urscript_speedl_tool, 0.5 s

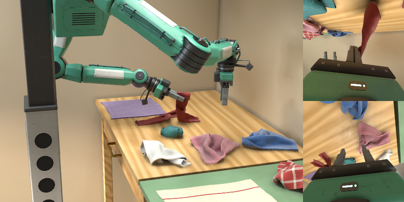R 290 527 1702, -2 100 -1, -5 -1 -100, 54. L 134 576 1885, 90 40 -15, 22 -14 97, 2. Base. Camera 846, 0 30 95, 100 0 0

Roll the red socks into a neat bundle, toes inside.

speedl(in_tool([0.005, -0.004, -0.001, 0.00, 0.00, 0.05]), a=5) # right
rq_move(130) # right
speedl(in_tool([0.018, -0.012, -0.006, -0.01, 0.02, 0.03]), a=5) # left
rq_move(255) # left
set_base([0.000, 0.000, 0.000])
